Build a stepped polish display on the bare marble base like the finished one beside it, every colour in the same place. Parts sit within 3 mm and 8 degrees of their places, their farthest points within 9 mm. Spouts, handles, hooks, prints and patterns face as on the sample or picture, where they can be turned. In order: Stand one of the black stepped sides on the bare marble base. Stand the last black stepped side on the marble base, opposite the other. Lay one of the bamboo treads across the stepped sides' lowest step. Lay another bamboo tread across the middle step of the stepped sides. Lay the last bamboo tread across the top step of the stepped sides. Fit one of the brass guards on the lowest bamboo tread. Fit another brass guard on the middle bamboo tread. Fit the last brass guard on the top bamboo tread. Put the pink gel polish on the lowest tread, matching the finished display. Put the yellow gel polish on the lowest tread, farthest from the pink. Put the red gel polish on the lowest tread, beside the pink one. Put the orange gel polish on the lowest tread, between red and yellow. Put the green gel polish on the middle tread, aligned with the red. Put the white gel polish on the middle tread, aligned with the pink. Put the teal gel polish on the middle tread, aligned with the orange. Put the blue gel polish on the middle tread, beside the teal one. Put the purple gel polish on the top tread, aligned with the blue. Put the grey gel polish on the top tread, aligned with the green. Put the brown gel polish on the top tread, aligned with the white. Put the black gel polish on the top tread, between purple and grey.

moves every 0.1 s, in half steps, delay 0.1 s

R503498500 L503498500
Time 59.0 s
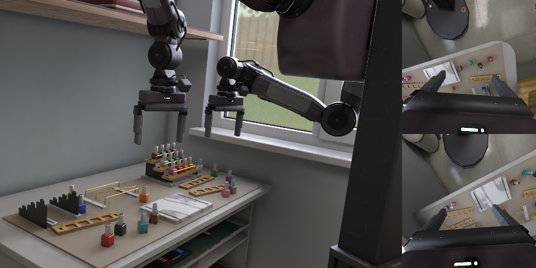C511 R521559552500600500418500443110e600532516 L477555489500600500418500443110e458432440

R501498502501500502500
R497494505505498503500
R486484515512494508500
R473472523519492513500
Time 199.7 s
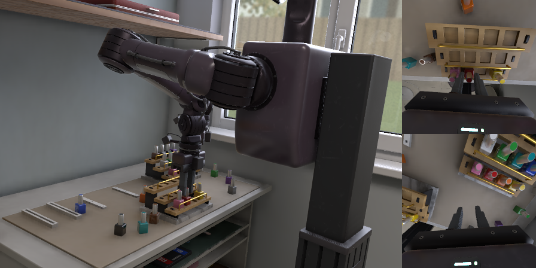C511 R502595598500600500509500600029e569492603 L496601533500600500558500581023e451499485

R499498496 L495440491500502500500e499460480
R490498485 L485452479500506500500
R477498470 L474470464500508500506
R461496452 L457484444500514500500
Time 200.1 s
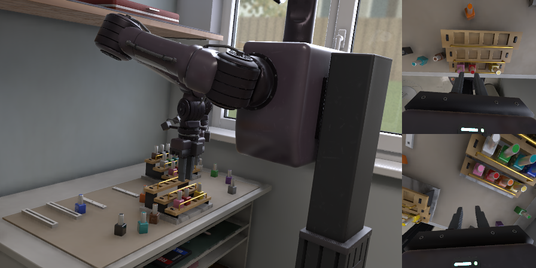C511 R501595596500600500510500600029e568492602 L494590530500600500561500579023e450492479

R447496435 L444492429499518498500
R439496426 L438494422500520500500
R436496423 L438494419500522500500
R438496424 L439492420500522500500e493496390
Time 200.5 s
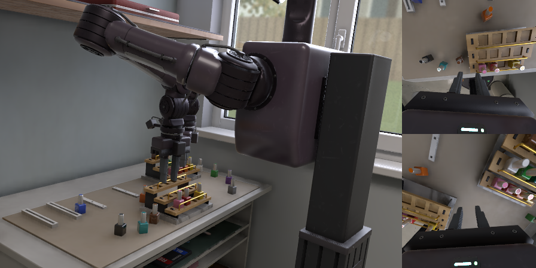C511 R489594582501600500510500600029e556493598 L481588515500600500571500570029e445490461

R438496424 L438492422500520500500e503498390
R438496424 L439492423498520501500
R439496426 L439494423498522501500
R442498429 L443494428500520500500
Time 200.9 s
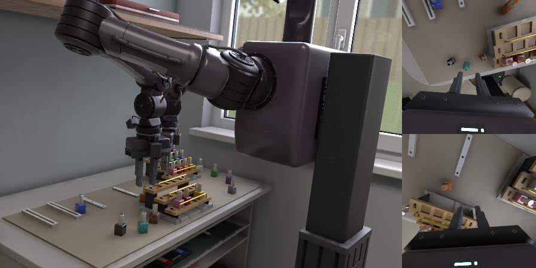C511 R474594565501600500510500600029e541495588 L467587497500600500582500558029e445490435

R448502437 L451498437500518500500
R462512453 L464512452498514501500
R477526470 L478524469498508501500
R488532486498498501500 L490530485498504501500
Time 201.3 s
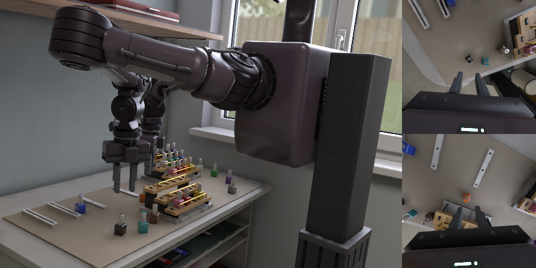C511 R463596553501600500510499600029e530499576 L456589484501600500588499548029e450497416

R497530497 L496530495
R503520500 L502520499
R504510499 L504510499
hold
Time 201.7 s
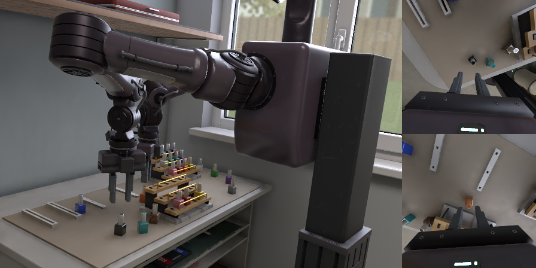C511 R462601552500600500509500600029e527503573 L455594483500600500589500547029e450499415

hold
R503498500
L501498502
hold
hold
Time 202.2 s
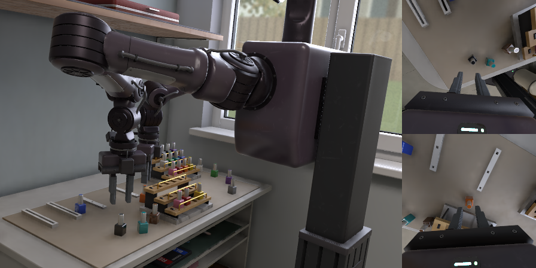C511 R462602552500600500509500600029e527503573 L455595483500600500588500547029e450499415

L504498502
R504498502 L507498502
hold
hold
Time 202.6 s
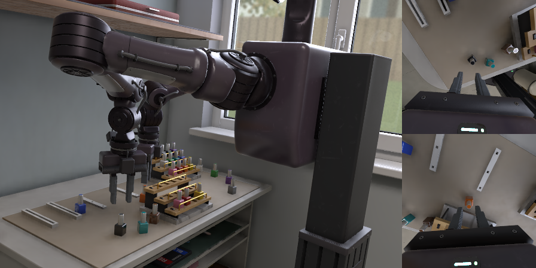C511 R462602552500600500509500600029e527503573 L456595484500600500588500547029e450499415

hold
R503514500
R502530499
R502536499
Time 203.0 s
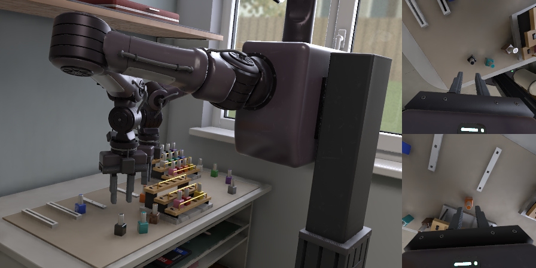C511 R462604552500600500509500600029e527504573 L456595484500600500588500547029e450499415

R502536499501502502480
R501526502
R503512500
R503502500 L503498500
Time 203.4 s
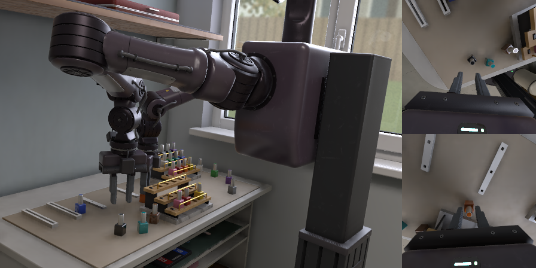C511 R461611552500600500510500600025e526509572 L456595484500600500588500547029e450499415

hold
hold
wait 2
R503480500e497484497
R503458500
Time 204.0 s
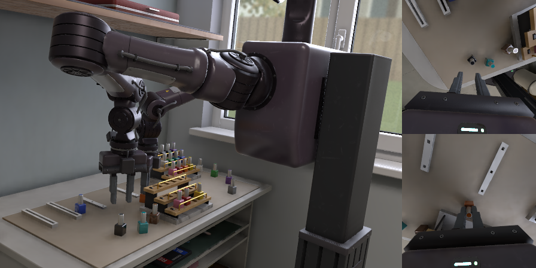C511 R461611552500600500510500600013e526509572 L456595484500600500588500547029e450499415

R503432500
R507412499
R514406498499502498500
R526412493499506498500
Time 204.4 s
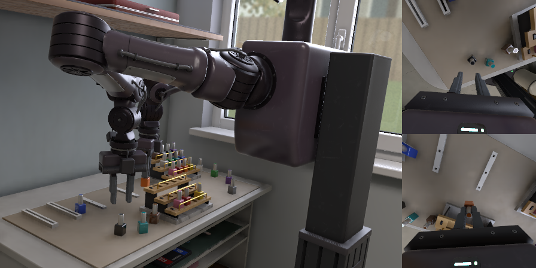C511 R462595551499600500510500600013e528500573 L456595484500600500588500547029e449499416

R542430488500510500500e527458522
R561452485500514500500e534454524
R582472479500520500500e540466534 Le500494503
R597482475500524500500e545472537
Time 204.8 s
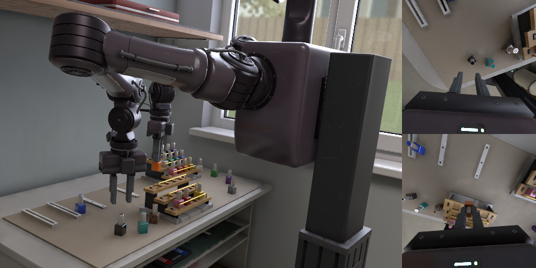C511 R472581549499600501519500598013e535489579 L456595484500600500588500547029e450499415

R600488472499524498500e543474532
R598494473499524498500e539488530
R581510478499520498500e528506526
R564532482499516498500e513520518
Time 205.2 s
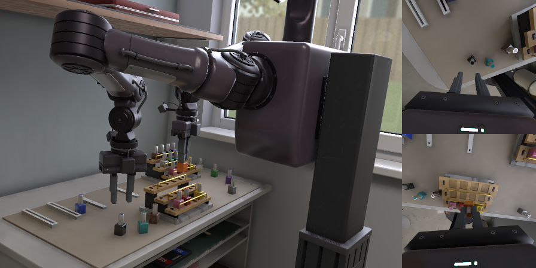C511 R493580543499600500536500593013e545484587 L456595484500600500588500547029e450498416

R545556488500510500500
R529566494500506500500
R516558497
R507542499
